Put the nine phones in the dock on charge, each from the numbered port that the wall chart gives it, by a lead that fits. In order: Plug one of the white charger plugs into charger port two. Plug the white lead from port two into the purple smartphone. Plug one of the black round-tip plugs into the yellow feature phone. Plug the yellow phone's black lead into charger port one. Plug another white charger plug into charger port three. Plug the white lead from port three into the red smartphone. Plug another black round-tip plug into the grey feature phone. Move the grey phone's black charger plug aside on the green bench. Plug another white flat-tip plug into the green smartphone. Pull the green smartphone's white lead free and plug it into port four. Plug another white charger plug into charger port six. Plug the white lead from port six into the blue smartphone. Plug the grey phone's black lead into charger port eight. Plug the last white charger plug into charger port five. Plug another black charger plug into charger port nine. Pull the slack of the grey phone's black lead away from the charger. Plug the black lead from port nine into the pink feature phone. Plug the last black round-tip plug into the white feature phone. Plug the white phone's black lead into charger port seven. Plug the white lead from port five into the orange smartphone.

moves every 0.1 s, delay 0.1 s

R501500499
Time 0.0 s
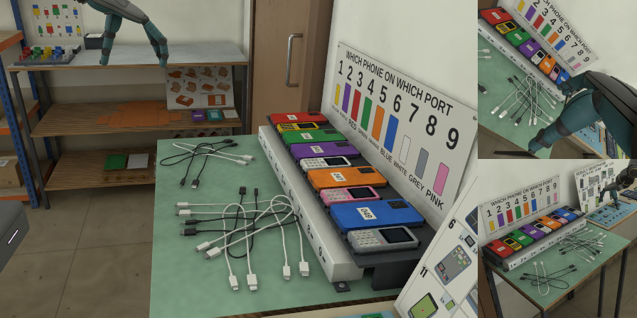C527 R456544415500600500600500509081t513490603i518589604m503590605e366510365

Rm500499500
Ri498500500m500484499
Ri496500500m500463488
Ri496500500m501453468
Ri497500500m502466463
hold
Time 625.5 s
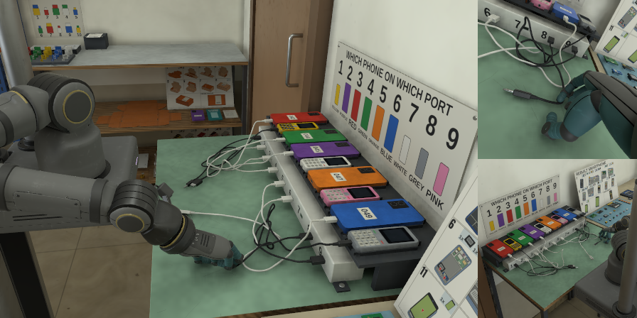C527 R493629383506593537599500484017t514519591i514560591m505536559e388569369

hold
hold
hold
hold
hold
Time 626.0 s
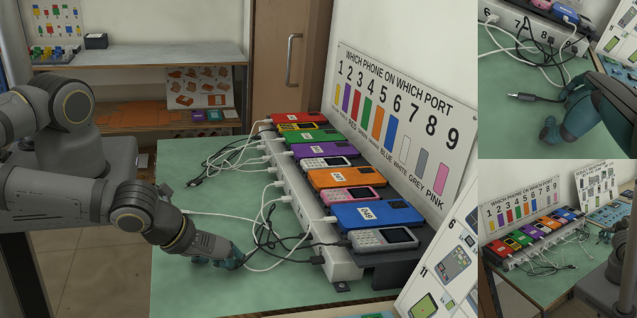C527 R493629383506593537599500484021t514517590i514562591m505537562e388569369

R501499500
R501495500
R501490500
R500486501
R500483502500501500500t500502500i500497500
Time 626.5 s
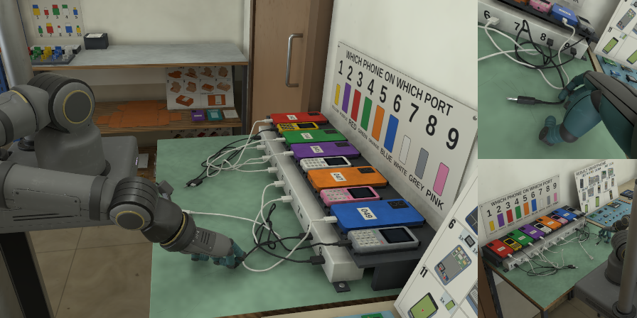C527 R493627383506593537599500484021t514517590i514562591m505537562e387568369

R497479505500503500500t500505500i500495500
R495474508500505500500
R492471511500506500500i501495500
R492472513500507500500
R494480510t500501500i500498500
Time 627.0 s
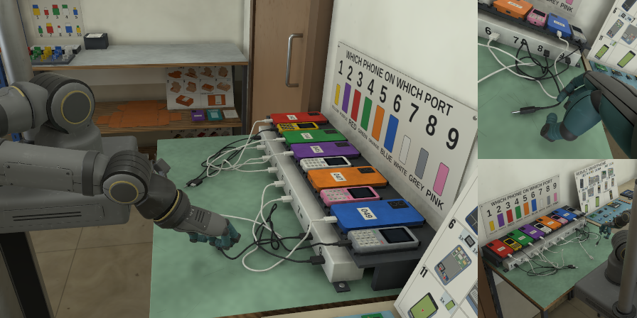C527 R491616386509593536597500478012t514522590i515556591m505537562e383561371

R497489506t501502500
Rt501500500i500498500
Rt500500501i500500501
Rt500501500i500498500
Rt500501500i500501500
hold
Ri500501500
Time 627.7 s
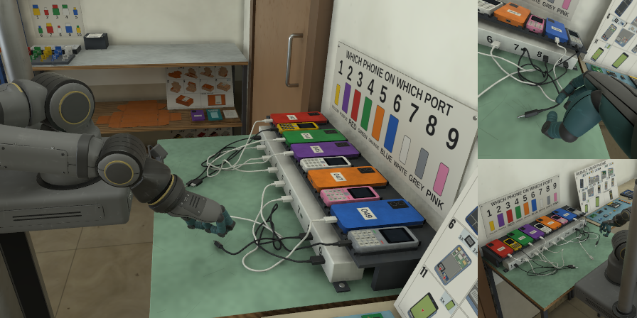C527 R490614388509593536597500475010t514524590i515555592m505537562e382559372

R502500501
hold
hold
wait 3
R501500500502502501500
R501500500504504502500
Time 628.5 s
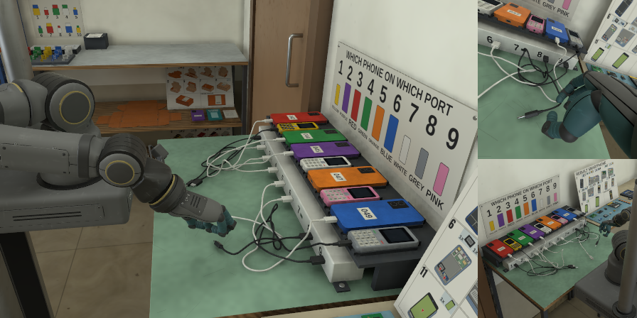C527 R490614388509593536597500475010t514524590i515555592m505537562e382558372

R502500501507507503500
R503499501510510504500e502502499
R503499501513514504500
R504498501516517506500
R505498501520521507500
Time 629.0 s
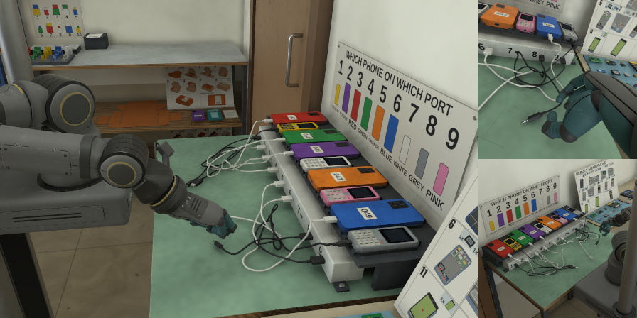C527 R491613388511587548592510461010t514524590i515555592m505537562e383558372

R506498500523524509500e505500497
R507498499525527510500e505499497
R508497499527530511500e506499497
R509497498530534512500e506496498
R510496496532537513500e506495498
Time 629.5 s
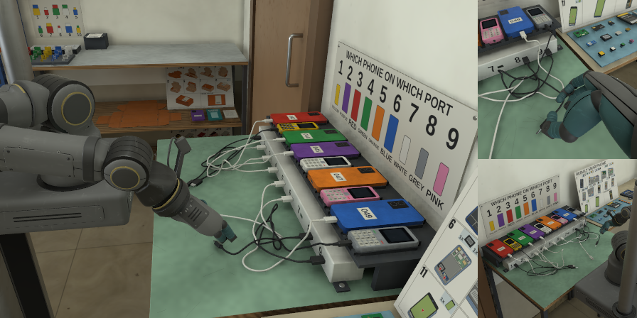C527 R494611389523568570568540439010t514524590i515555592m505537562e386558371

R510496495534540515500e509497497
R511497493535542516500e509496497
R511498492536545518500e509495497
R511499490537547519500e510495497
R510499489538549521500e510495497
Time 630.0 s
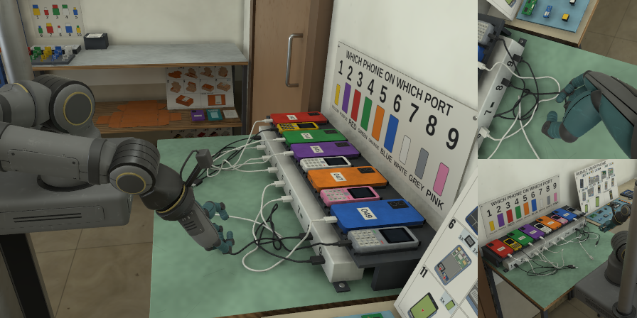C527 R499609386556540573516581443010t514524590i515555592m505537562e389556370

R508500488539551522500e511496497
R507502488539552523500e512496497
R505503488538554524500e511494498
R504504489538554526500e512496497
R501504490538555527500e512494498
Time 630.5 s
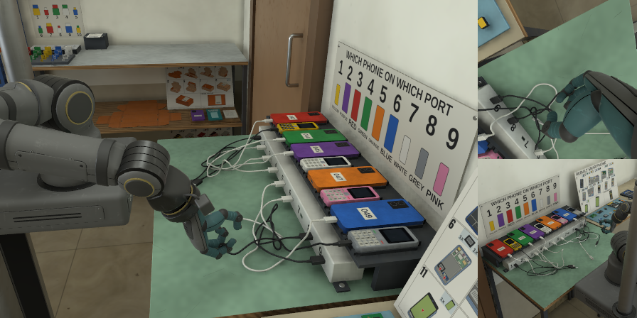C527 R502610380587533537464593503010t514524590i515555592m505537562e394554369

R500505492537555527500e512495498
R498505494536554528500e512494498
R497504497536554529500e512495498
R495502499535553529500e512494499
R494501502534552530500e511495499
